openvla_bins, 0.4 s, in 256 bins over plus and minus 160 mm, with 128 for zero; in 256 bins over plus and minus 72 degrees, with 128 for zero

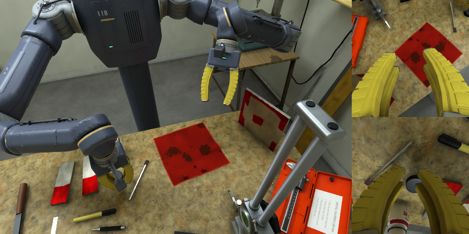R -177 203 661, 6 68 73, -90 35 -25, 21. L 123 -48 635, -16 98 15, -95 -19 23, 46. Camera 1549, -7 -69 -72

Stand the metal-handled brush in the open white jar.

137 134 122 130 148 148 47 170 119 127 132 108 106 105
